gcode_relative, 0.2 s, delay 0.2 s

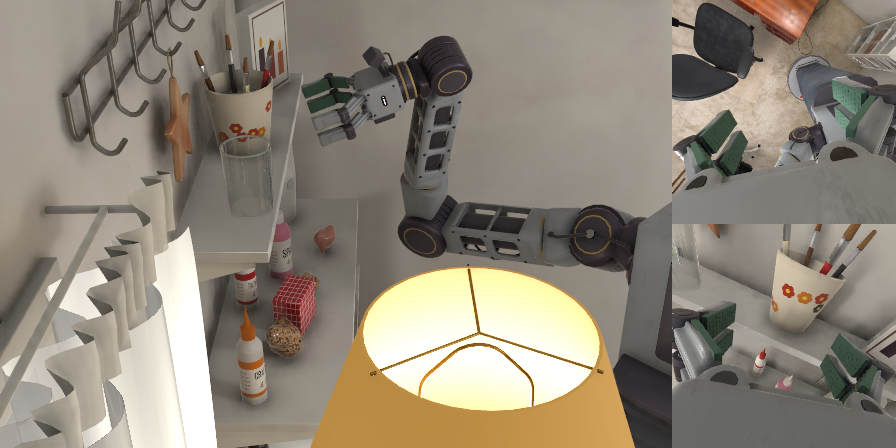R 392 -615 350, 79 -54 -28, -55 -83 4, 112. L 333 254 376, 0 0 -100, 0 -100 0, 112. Camera 1270 422 934, -57 -65 -50, -73 68 -4

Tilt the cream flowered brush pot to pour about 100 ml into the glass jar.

T1 G91 G1 X-1.1 Y-4.5 Z1.2 A-0.3 B-1.0 C-0.5 S111.9
T2 G91 G1 X0.4 Y0.2 Z-0.1
